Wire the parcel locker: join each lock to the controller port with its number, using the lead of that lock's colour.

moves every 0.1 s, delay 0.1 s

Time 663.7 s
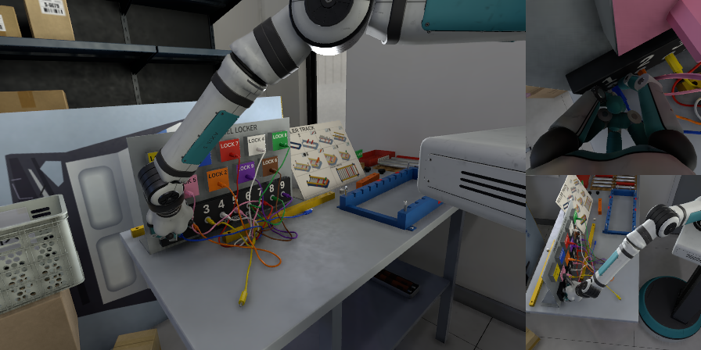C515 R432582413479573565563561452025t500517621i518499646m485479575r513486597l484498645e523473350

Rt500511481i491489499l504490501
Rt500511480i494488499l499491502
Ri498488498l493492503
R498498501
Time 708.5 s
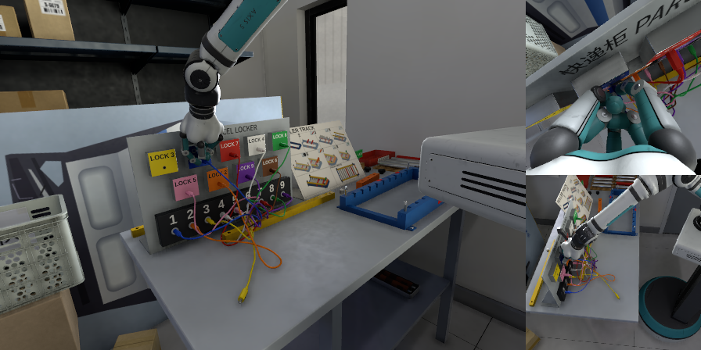C515 R452537429477583551561553441025t500517621i511504643m485479574r512485596l486504644e545433357

Rt500511481i509496501l492497501
Rt500511479i503495502l500496501
Rt500511480i499495503l504495502
Rt500511483i496495502m502502515
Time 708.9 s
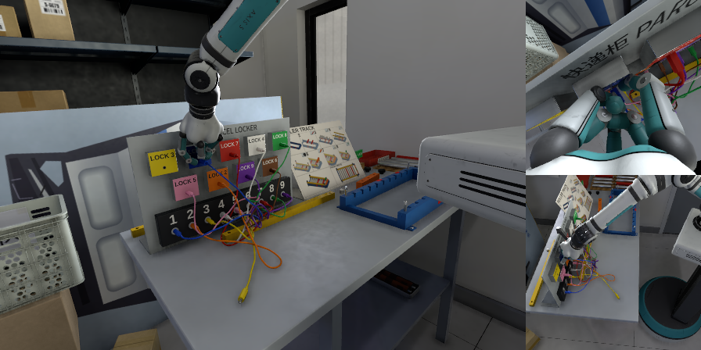C515 R452537430477583551561553441025t500517620i519500644m485479574r512485597l479500645e545433357

Ri491493500l506496501
Ri490491500l507494501
Ri491489500l507492500
Rt500511481i496488501l505491500
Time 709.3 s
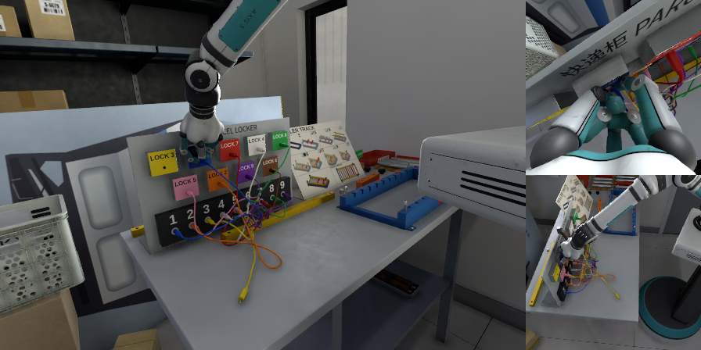C515 R452537429477583551561553441025t500517621i512497645m485479574r512485597l485498647e545433356

Rt500511479i503489502l502490499
R500498501t500511480i509490502l499491498
R503500498503500502500
R508502494505500504500
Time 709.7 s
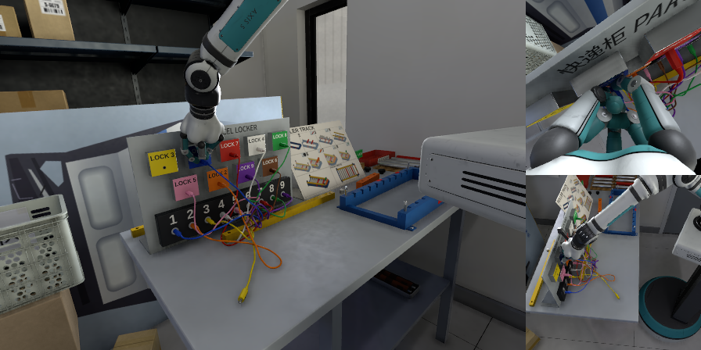C515 R453537429478583551561553441026t500517620i510494645m485479574r512485597l488494646e545433356

R511503490506500505500t500511482i505505501l495506502
R512504488506500505500i504512501l496509502
R512505487506500505500t500511481i500509500l497511502
R509503489504500504500t500511479i498501499l501503500
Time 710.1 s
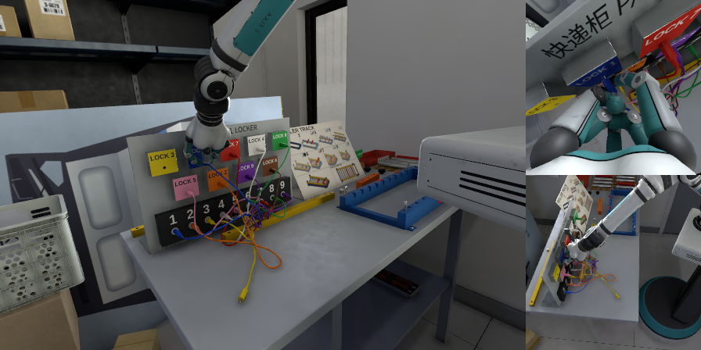C515 R456539426472577557557561446025t500517621i518495647m485479574r512485597l483495647e548429354

R505501494502500501500t500511480l502499500
R502499499t500511483i498497500l502497500
hold
R502499499l501498500
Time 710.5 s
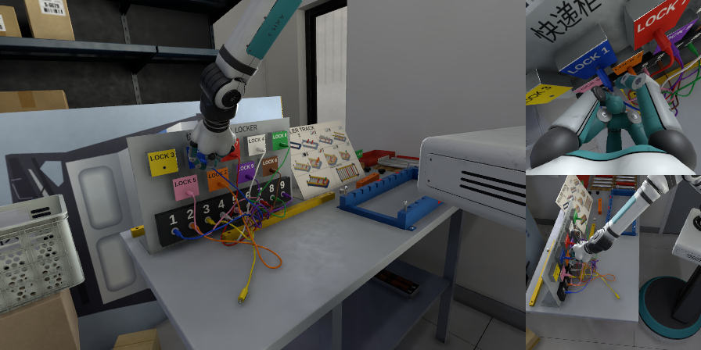C515 R458540423470574560556565448026t500517620i516496646m485479574r512485597l484497647e549428352

R503499497501500501500
R503499497t500511481
Rt500511480
hold
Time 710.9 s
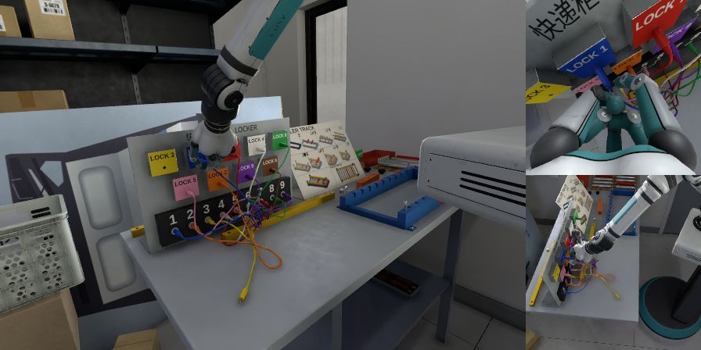C515 R459540423469573561555566449025t500517621i516495647m485479574r512485597l485495647e549427352

Rt500511483
hold
Ri492503499l509503498
Rt500511482
Rt500511481i491503498
Rt500511480l506502499
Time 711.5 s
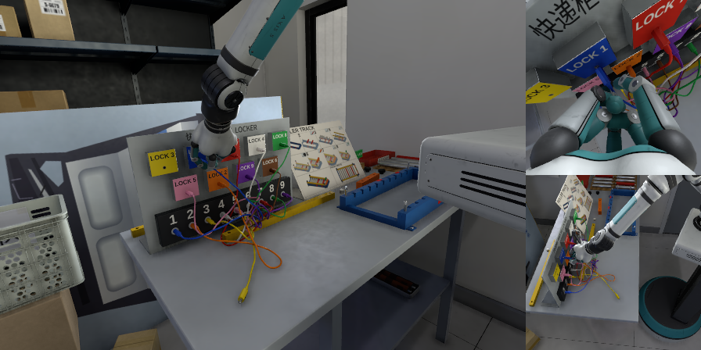C515 R459540423469573561555566449025t500517622i511497647m485479574r512485597l490496646e549427352

Ri493502497l508503497
Rt500511483i490502496l511504496
Ri487502494l513504493
Ri485501493l514504491
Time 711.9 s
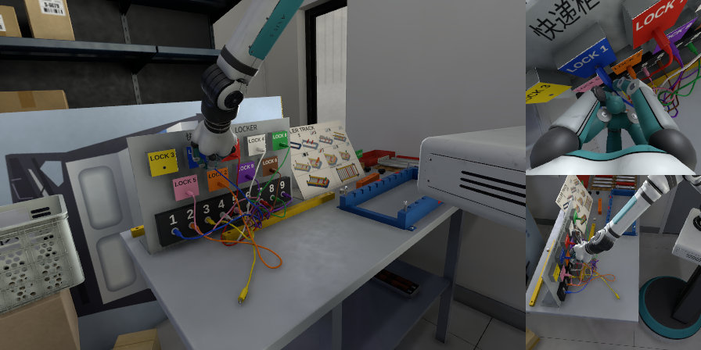C515 R459540423469573561555566449026t500517620i510498647m485479574r512485597l492498647e549427352

Ri482500490l513502492
Rt500511481i482499490l512501493
hold
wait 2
R499496500
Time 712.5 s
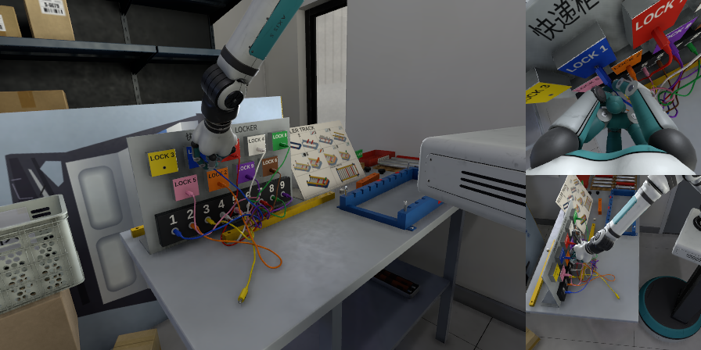C515 R459540423469573561555566449026t500517620i508498648m485479574r512485597l491498648e549427352

R497494502
R495492503
R493492505
R493493506
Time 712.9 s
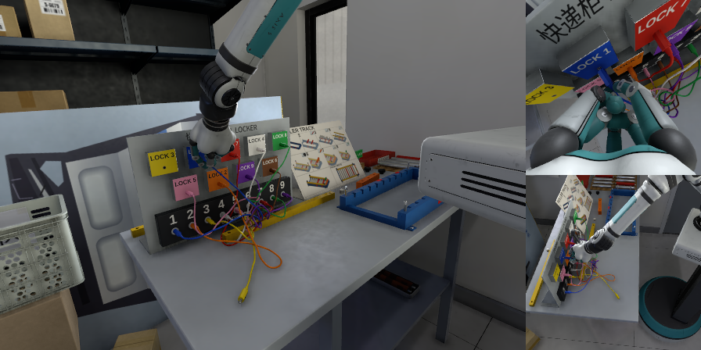C515 R458539423470574561555565448025t500517622i508502647m485479574r513485597l491501647e549428352

R493494508
R494495509t500511483i497490498l505491498
R494496510i498486499l506488497
R493495510i499486499
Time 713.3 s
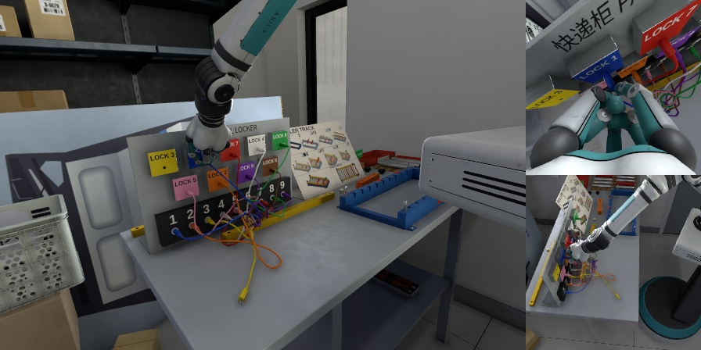C515 R456537424470574560555565448026t500517621i508505646m485479574r512485597l491505646e548429352

R494496510i496487498l508489496
Rt500511481i494488499l509489497
R495495509501499502500t500511479i492489500l510489498
hold
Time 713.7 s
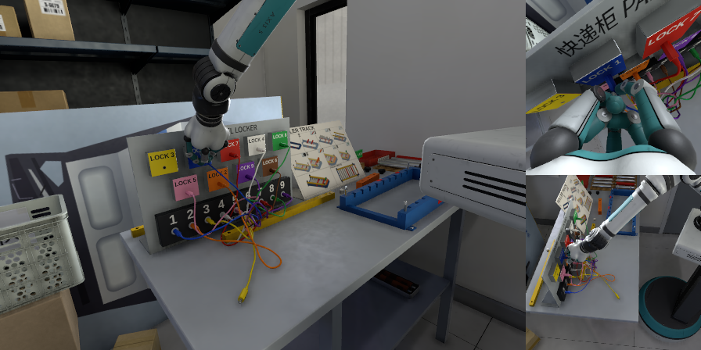C515 R455537425470574560556565448025t500517622i510504644m485479574r513485597l491505644e547430353

R496496508
R496497508501500501500
R494497510
R494496511
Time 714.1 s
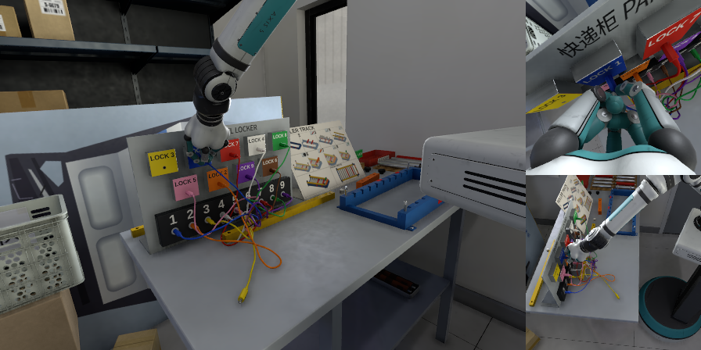C515 R455536426469574560556565448026t500517620i509506645m485479574r513485597l491506645e548429353

R498498506
R502501501
R504502498
R506502497
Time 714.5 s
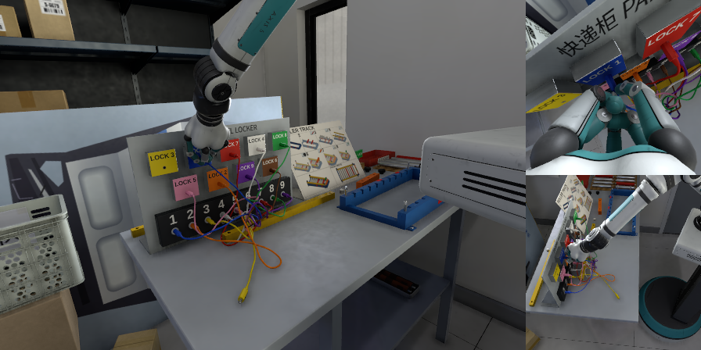C515 R455536425469574560556565448026t500517620i509504645m485479574r512485596l491504645e548429353

R507503496
R508505496t500511482i495499498l505499498
R507503497i493504496l508503496
Ri490509494l511507493
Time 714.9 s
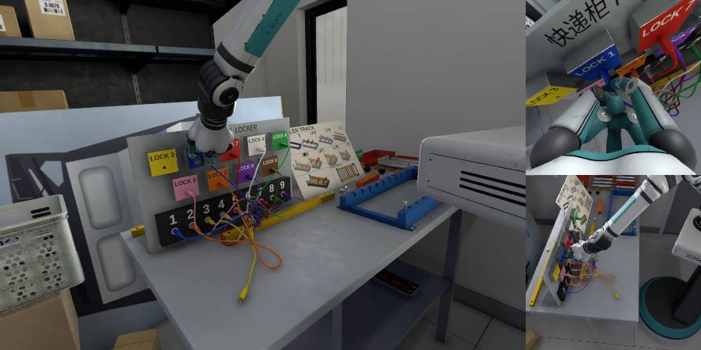C515 R457538423469573561555566449026t500517621i509494647m485479574r513485596l491494647e549428352

Rt500512480i488512492l514511491
Ri487512491l515513489
Rt500507490i501505497l510509492
Rt500511483i509499501l506505494
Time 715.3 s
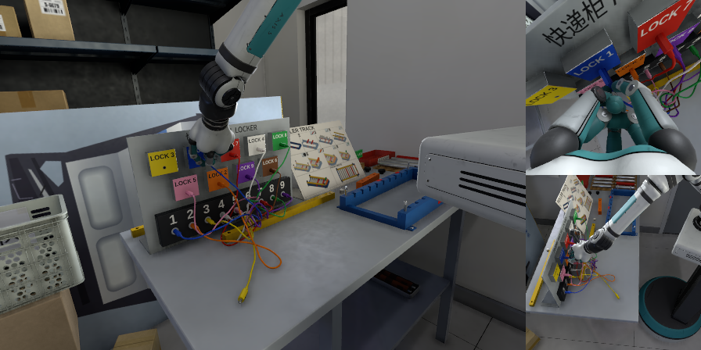C515 R457538423468573561555566449026t500517620i508499647m485479574r513485597l490498648e549427352

Ri507495501l504500496
Ri506491500l501496498
Ri503495500l498491501
R502499500t500511479i500498500l496488503
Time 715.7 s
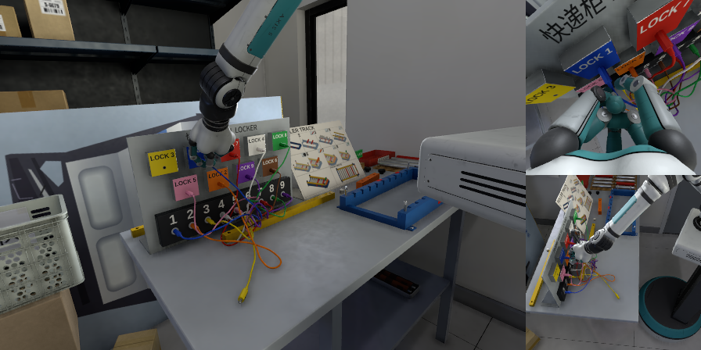C515 R458539423468573561555566449026t500517622i514496646m485479574r513485597l491498645e549427352

Rt500511480i499501501l496487504
Rt500511483l499493503
Rl501501501
Rl502508501
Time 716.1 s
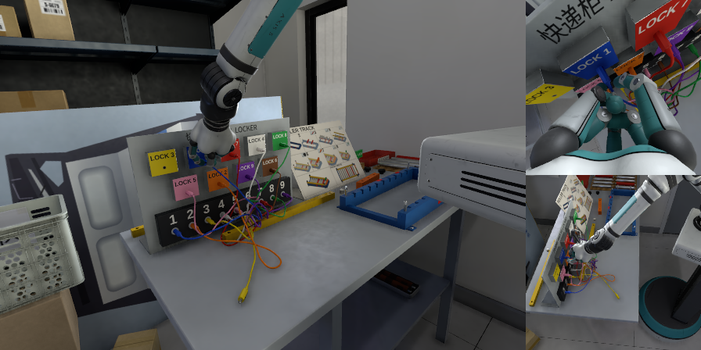C515 R458539423469573561555566449026t500517621i514494647m485479574r513485597l487487649e549427352

Rt500511482l503515499
Rt500511481l504516496
Rt500511479l500506497
R502497497t500511480i501500500l495496500
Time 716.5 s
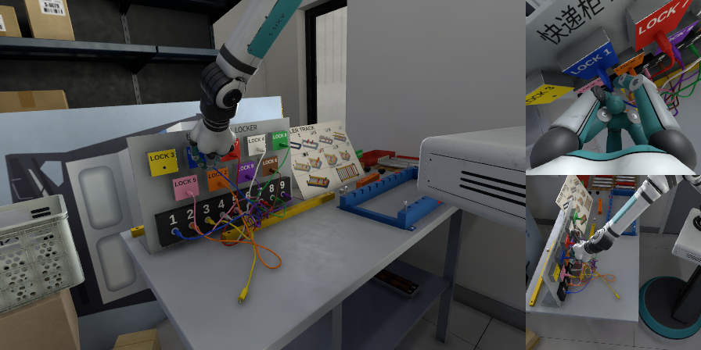C515 R458539423469573561555566449026t500517621i514495647m485479574r513485597l490502648e549427352

R505492488t500511483l495493500
R509487476500499500500
R513487465500495499500l498497499
R516490460500489497500t500511482i501500500
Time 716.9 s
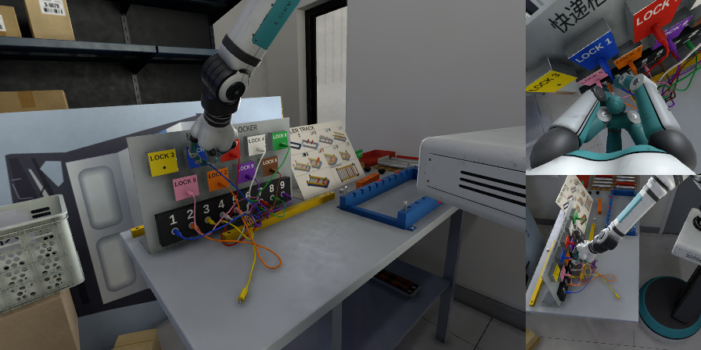C515 R461535416468573560556566450026t500517621i515495647m485479574r513485597l486496647e551424349

R516495461499481495500t500511481
R515500465499475494500t500511480
R514504469499472495500
R513506472498472495500t500511483
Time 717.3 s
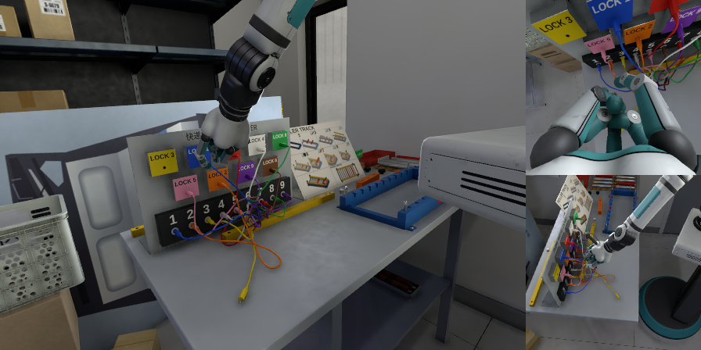C515 R467534400456576548573561470026t500517620i515495647m485479574r513485597l485495647e561415343

R512508475498472495500
R511511477498471495500
R512514478497470495500t500511482
R513517480497469495500t500511481
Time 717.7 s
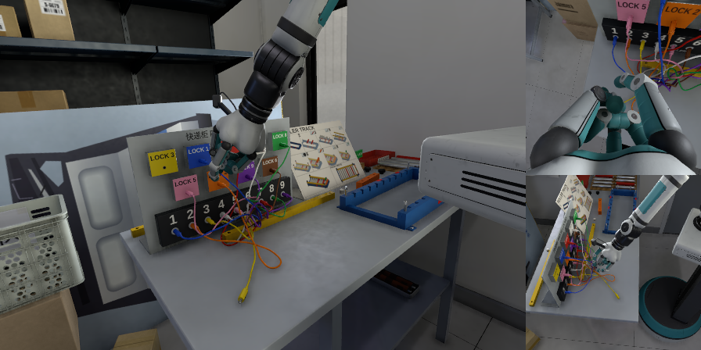C515 R472539388446581524584555504026t500517622i515495647m485479574r513485597l484495647e567412343

R513520482496469496500t500511480
R511521483495469496500
R511523485494468497500t500511483
R510525487494468497500
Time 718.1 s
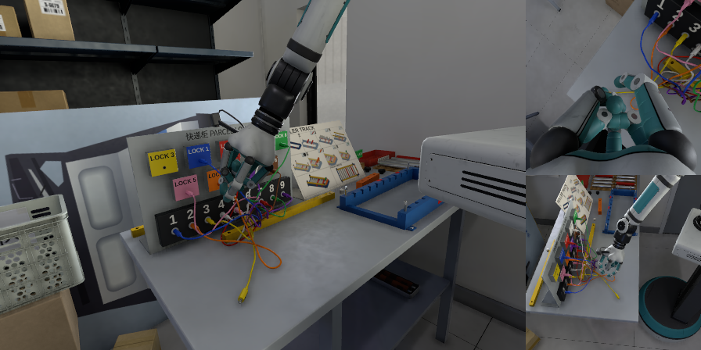C515 R477548379448585494576550541026t500517620i515495647m485479574r513485597l484495647e566414349

R509527490493469498500
R508529491493469498500t500511482
R506531492492469499500t500511481
R505534493492470500500t500511480
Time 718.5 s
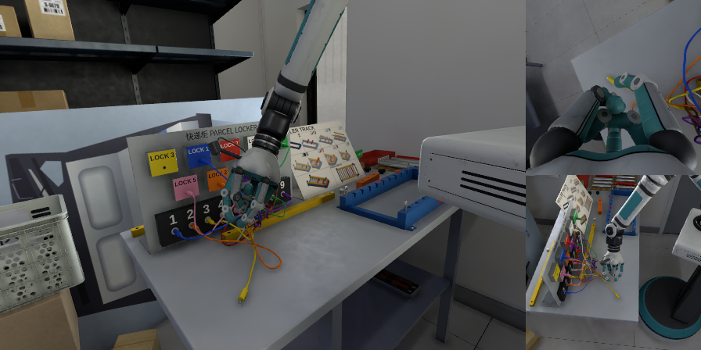C515 R481561374462584462552553567026t500517622i515495647m485479574r513485597l484495647e557425360

R504538494492471500500
R503539496493474500500t500511483
R502535499496484500500
R502527500498494500500
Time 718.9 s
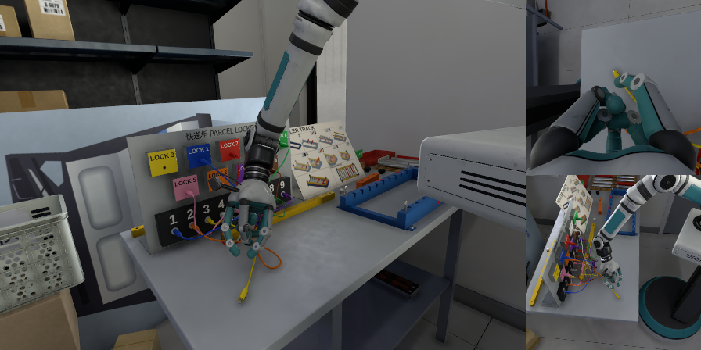C515 R483579372484579441521562576026t500517621i515495647m485479574r513485597l484495647e543449372

R502514499500498500500t500511482
Rt500511481
Rt500511480
hold
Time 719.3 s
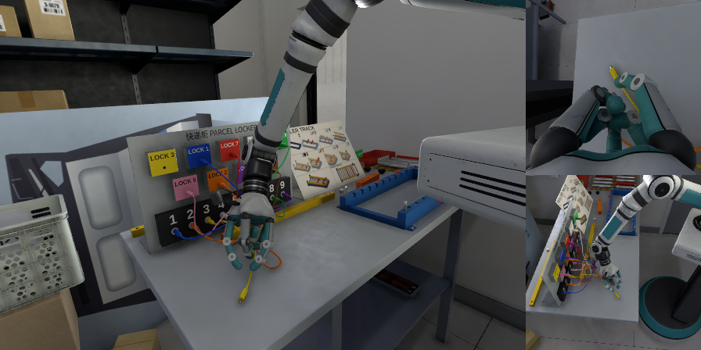C515 R483583372485579440520562576026t500517621i515495647m485479574r513485597l484495647e542452373

R500501499499500500500t500511483
R498507494494501502500
R497514488489501503500
R497519486488500504500t500511482
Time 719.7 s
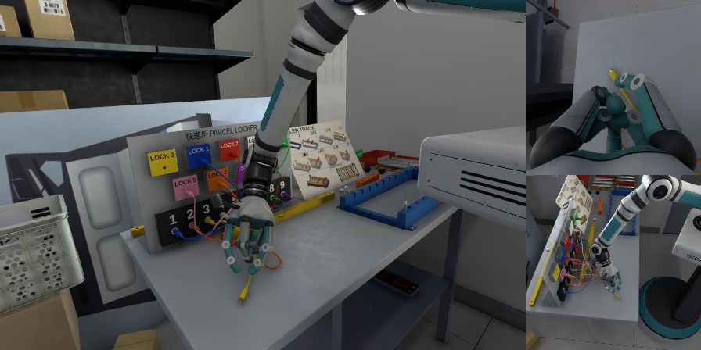C515 R482585370483575436519567572026t500517621i515495647m485479574r513485597l484495647e541455374

R497521487490501504500t500511481
R498518491t500511480
R500513495498500501500
R501506498t500511483
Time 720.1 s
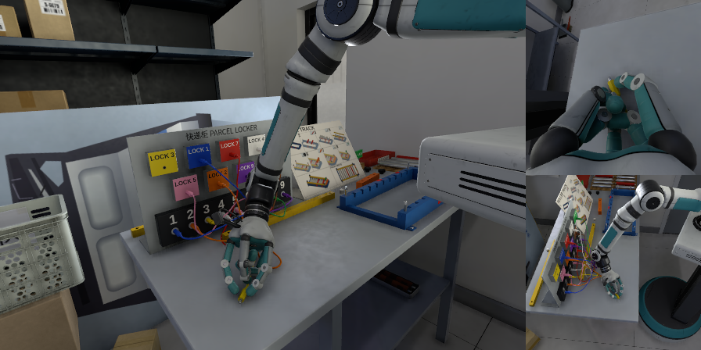C515 R481594365481566427517575563026t500517620i515495647m485479574r513485597l484495647e538467377

hold
Rt500511483
Rt500511482
Rt500511481i492503499l508503499
Rt500511480i486505493l513504494
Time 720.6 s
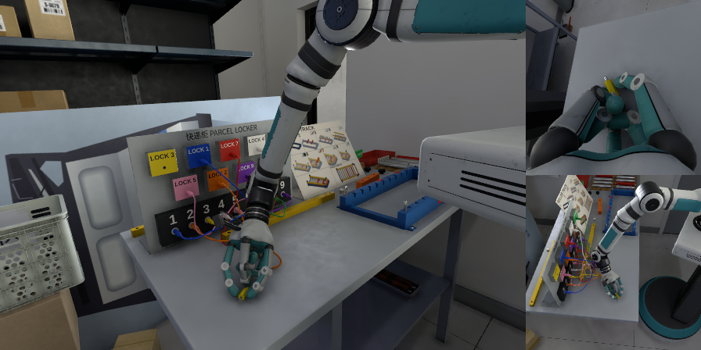C515 R481595365481565427517576563026t500517621i515495647m485479574r513485596l484495647e538468377

Ri486505492l514505492
R501500499t500511482i483505489l517505489
Rt500511483i483504489
hold
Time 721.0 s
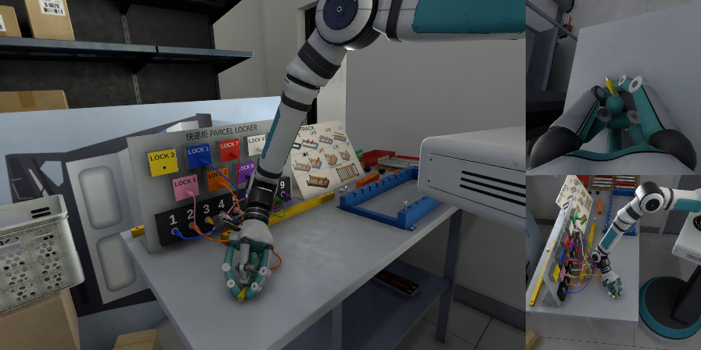C515 R481595365481565427517576563026t500517620i512497646m485479574r513485597l488497646e538468377

Rt500511482
hold
Rt500511480
hold
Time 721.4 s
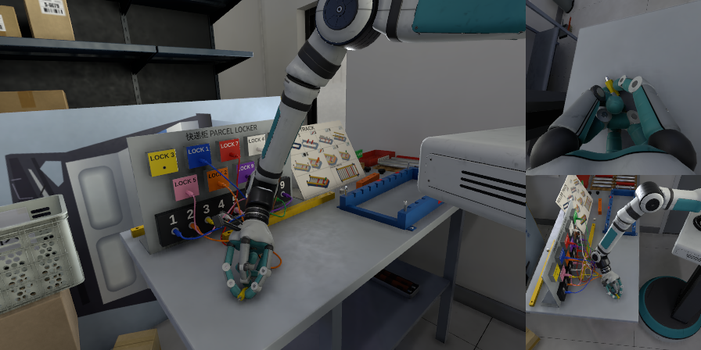C515 R481595365481565427517576563026t500517620i511497646m485479574r513485596l488497646e538469377

hold
R499492492
R495483483
R492479476499500500500
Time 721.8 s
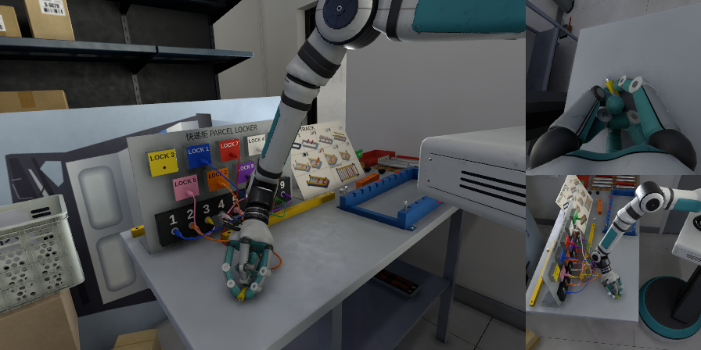C515 R480593363481565427517576563026t500517620i511499646m485479574r513485596l488499646e537465375

R490479472496501500500
R488481469494502501500
R486483469493502501500
R483481474494502501500
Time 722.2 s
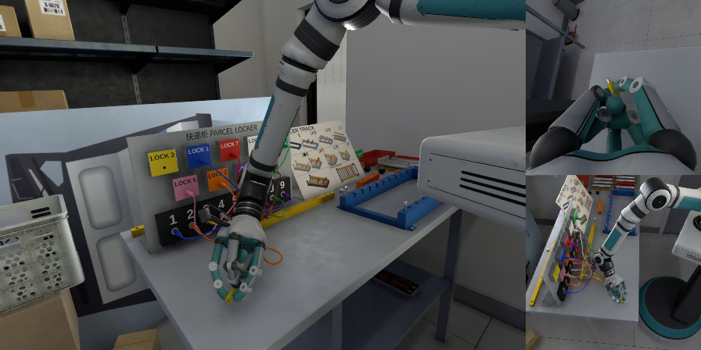C515 R476585352479562424518579559026t500517620i511500645m485479574r513485596l488500645e535461370

R479479479495502503500
R476477486496504504500
R474475492497506504500
R474474498496510504500
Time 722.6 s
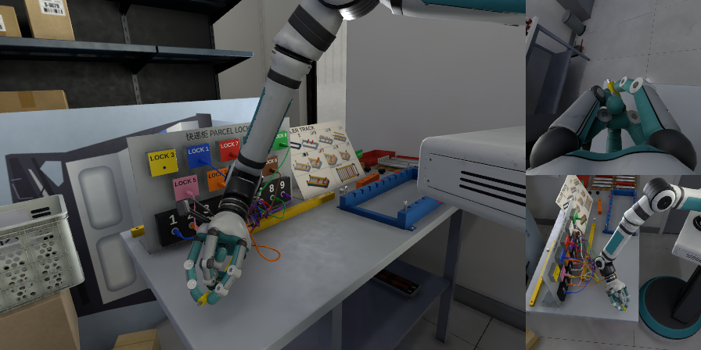C515 R466576342474555421518584552026t500517620i511500645m485479574r513485596l488500645e534458364

R474475502495513504500
R474475506494514504500
R475476508493515503500
R477475512494514504500
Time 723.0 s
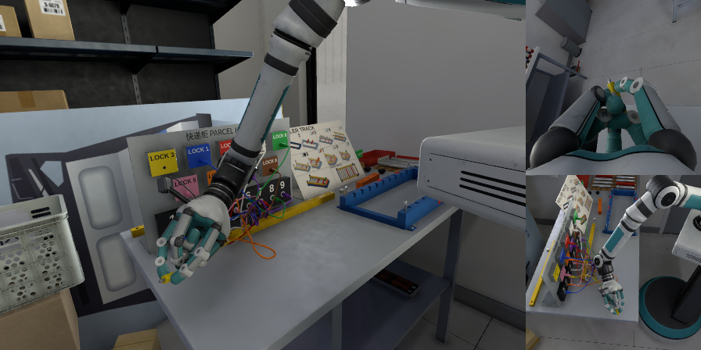C515 R454565343458548423521588543026t500517619i512501645m485479574r513485596l488501645e535454363

R479474515496512504500
R481475518498512503500
R484475521500513503500
R488475524501516501500
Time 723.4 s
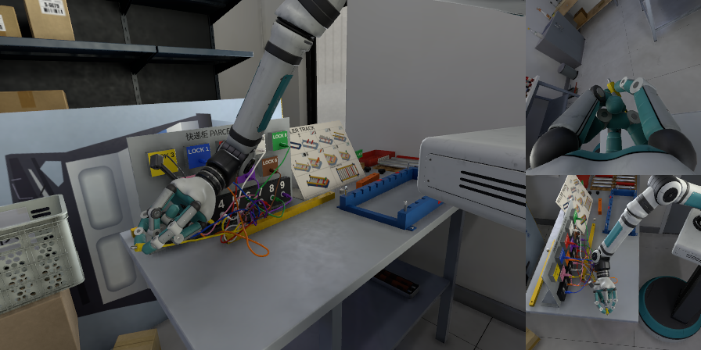C515 R443555349441540430525591532026t500516621i512501645m485479574r513485596l488501645e537450363

R491477526500518500500
R494478528499518500500
R497479529499517499500
R501481527501518494500
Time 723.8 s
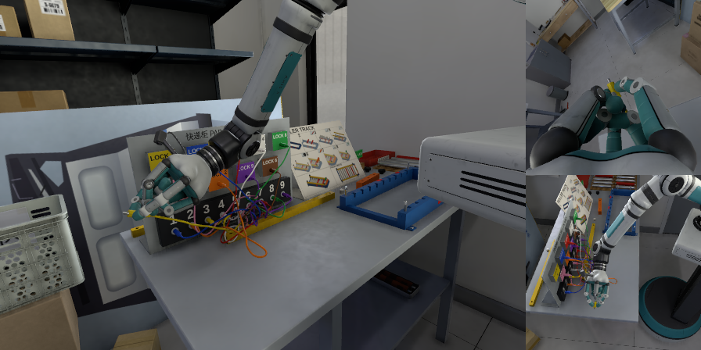C515 R437545362425540447532592524026t500517620i512500645m485479574r513485596l488501645e542442362

R504483525502520490500
R507486521502521488500
R509489517502522486500
R509491515502523486500
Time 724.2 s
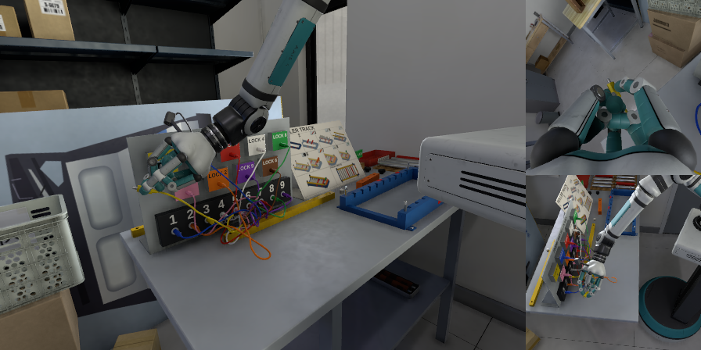C515 R438538375419553475552585512026t500517620i512500645m485479574r513485596l488501645e550428356

R509493514502523488500
R509494514502524489500
R509495514501525489500
R507495514502525491500
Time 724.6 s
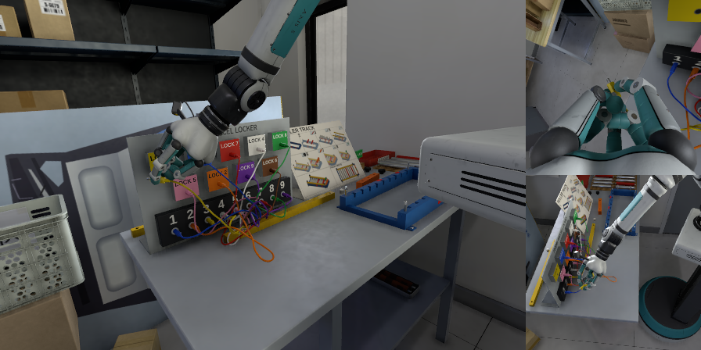C515 R441536382425566501566575496026t500517620i512500645m485479574r513485596l488501645e554422350

R506496514503524492500
R506499513502524493500
R504499514502524494500
R501501515503523495500
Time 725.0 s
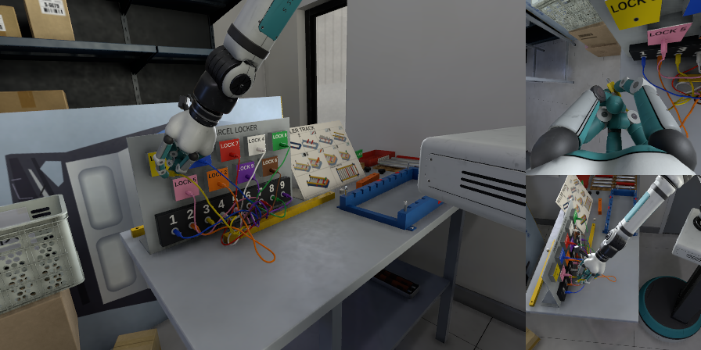C515 R444535390439574528569567472026t500517620i512500645m485479574r513485596l488501645e554421345

R498502517504523497500
R494503520504524498500
R491503522504522499500
R489503521503514500500
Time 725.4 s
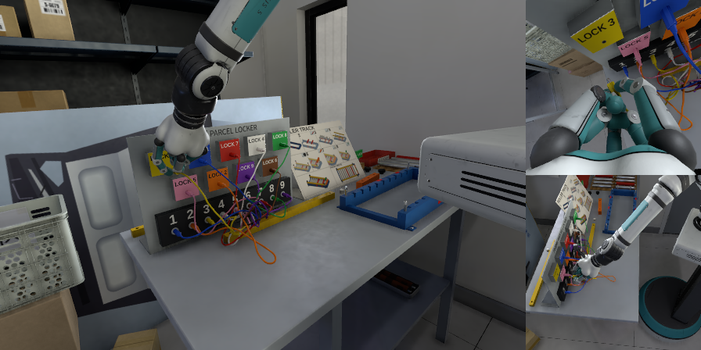C515 R443536398457575550558565451026t500517620i512500645m485479574r513485596l488501645e547426343

R490501518501506500500
R495499511
hold
hold
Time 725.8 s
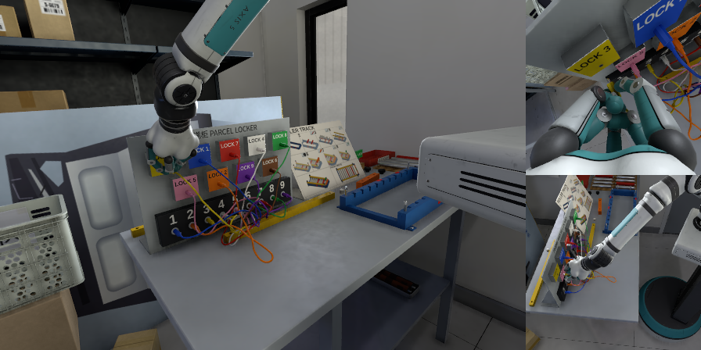C515 R439537406465574557551566445026t500517620i512500645m485479574r513485596l488501645e541432345

R501499498
hold
hold
hold
